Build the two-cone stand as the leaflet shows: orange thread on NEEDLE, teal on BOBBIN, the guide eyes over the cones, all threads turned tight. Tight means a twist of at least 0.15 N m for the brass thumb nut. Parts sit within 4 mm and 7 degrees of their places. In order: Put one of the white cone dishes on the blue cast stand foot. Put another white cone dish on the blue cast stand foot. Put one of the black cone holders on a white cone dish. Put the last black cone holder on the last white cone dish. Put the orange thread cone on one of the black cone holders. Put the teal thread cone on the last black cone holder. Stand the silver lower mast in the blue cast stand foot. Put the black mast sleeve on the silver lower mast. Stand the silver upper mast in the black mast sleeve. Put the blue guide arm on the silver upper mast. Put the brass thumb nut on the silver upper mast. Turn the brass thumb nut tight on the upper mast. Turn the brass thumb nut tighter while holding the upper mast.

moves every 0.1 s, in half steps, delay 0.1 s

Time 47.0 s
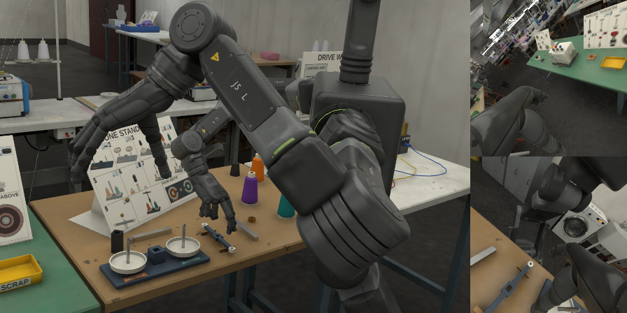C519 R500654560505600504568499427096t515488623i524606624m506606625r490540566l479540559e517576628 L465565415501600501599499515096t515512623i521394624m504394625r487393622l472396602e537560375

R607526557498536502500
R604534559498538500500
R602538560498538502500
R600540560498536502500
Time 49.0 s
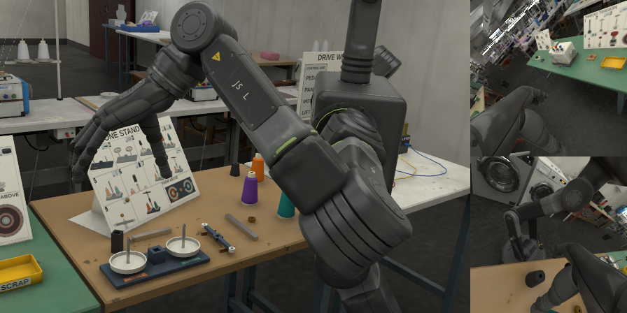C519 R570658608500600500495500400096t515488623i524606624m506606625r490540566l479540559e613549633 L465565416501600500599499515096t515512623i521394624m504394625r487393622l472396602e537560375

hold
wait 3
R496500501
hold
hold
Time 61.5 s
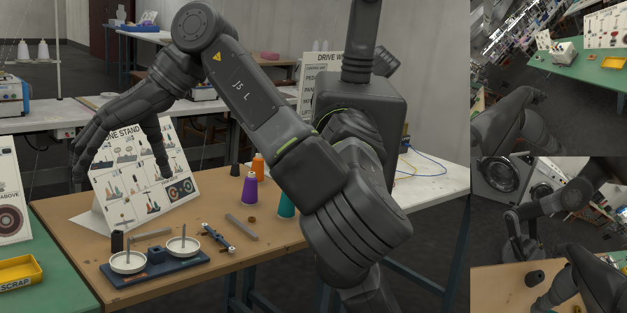C519 R569658608500600500495500400096t515488623i524605624m506606625r490540566l479540559e613549633 L466565415500600500599499515096t515512623i521394624m504394625r487393622l472396602e537560375

R502530500498500500500t500515501i500485501m500488500
R500532502t500513500i500487500m500488500e486520512
R498534502t500513500i500487500m500488500e486522512
R498532500t500507500i500494500m500488500
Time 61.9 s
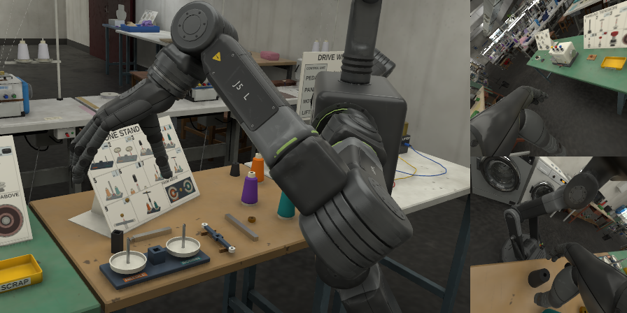C519 R570664608500600499495499400070t515505624i524588625m506592625r490540566l479540559e610552636 L466565415500600500599499515096t515512623i521394624m504394625r487393622l472396602e537560375

R498524500t500507500i500494500m500489500
R498514500i500498500m500501500
R498506500t500509500i500496500m500501500r500500498l500500499e491500505
Rt500499500i500499500m500499500r501500500l500499501e491494505
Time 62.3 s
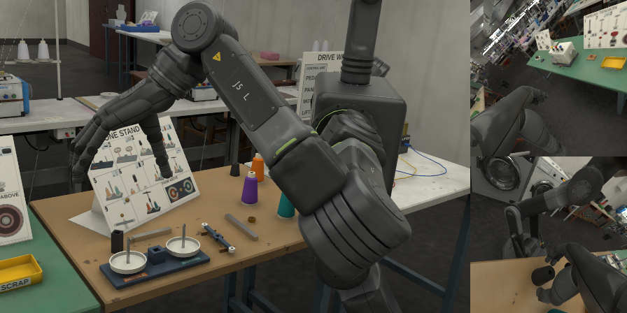C519 R570668608500600499495499400054t515513624i524581625m506584625r490540566l479540559e607555638 L466565415500600500599500515096t515512623i521394624m504394625r487393622l472396602e537560375

Rt500502500i500498500m500494500r500500499l500499500
Rt500498500i500499500m500498500r500500501l500500501
Rt500501500
Rt500504500i500495500m500495500
Rm500495500
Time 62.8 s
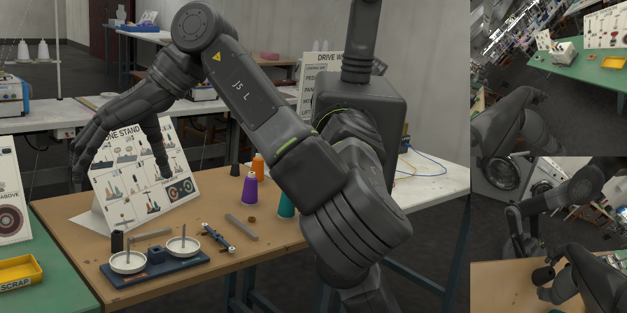C519 R570668608500600500495500400050t515515624i524579625m506581625r490540566l478539560e606555638 L466565415500600500599499515096t515512623i521394624m504394625r487393622l472396602e537560375

Rt500504500i500495500m500495500l501500500
Rt500504500i500495500m500495500
Ri500495500m500495500
Rt500504500i500495500m500495500
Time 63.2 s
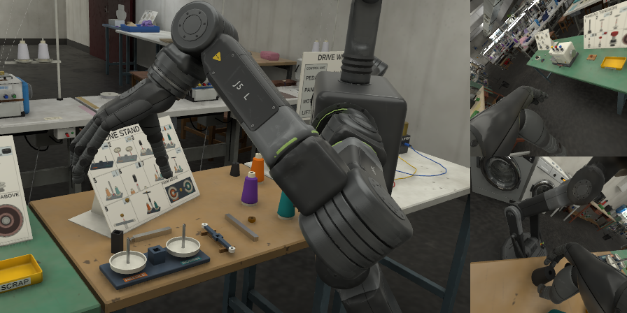C519 R570668608500600500495500400039t515520624i524573625m506575625r490540566l479539560e606555638 L466565415500600500599499515096t515512623i521394624m504394625r487393622l472396602e537560375

Rt500504500i500495500m500495500
Rt500504500i500495500m500495500
Rt500504500i500495500m500495500
Rt500499500i499500500m500495500
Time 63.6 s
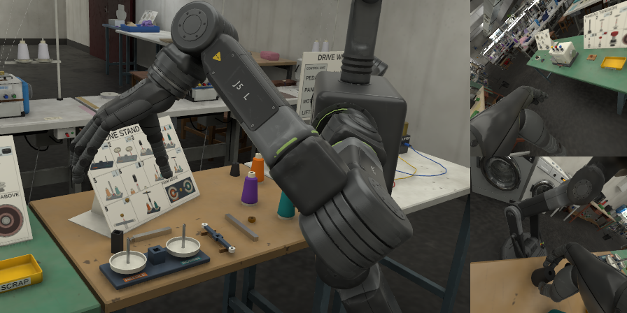C519 R570668608500600500495500400029t515524624i524567626m506568625r490540566l479539560e606555638 L466565415500600500599499515096t515512623i521394624m504394625r487393622l472396602e537560375

Rt500501500i500499500m500499500
Rt500508498i499496499m500498499r500500499l500500499
Rt501516497i499492498m500496498r500500497l500500497
Rt501514497i499493498m500495498
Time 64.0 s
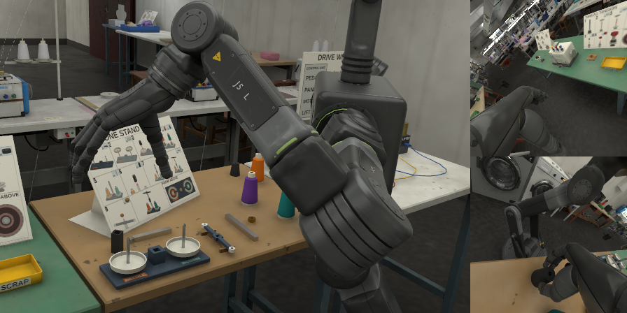C519 R570668608500600500495500400028t515523625i524566626m506566626r490540566l479539560e606555638 L466565415500600500599499515096t515512623i521394624m504394625r487393622l472396602e537560375

Ri499493498m500494498r500500497l501500497
Rr500500497l501501498
Rt501513497l501501498
Ri499492498r500500497l500500498
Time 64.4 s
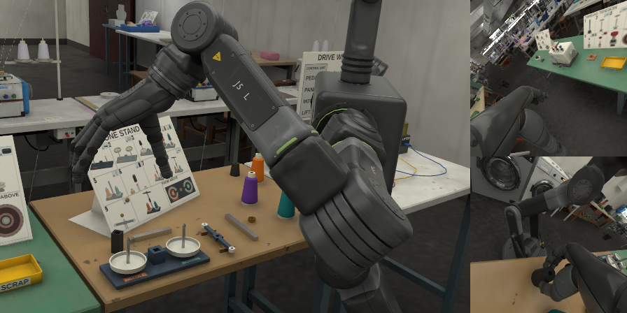C519 R570668608500600500495500400026t515525624i524566625m506566625r490540562l479540556e606555638 L466565415500600500599499515096t515512623i521394624m504394625r487393622l472396602e537560375

hold
R498496500t502514497r500501497l500500498
R498480500
R494460499r500501498l500501498
R471450492500498500500m500494498
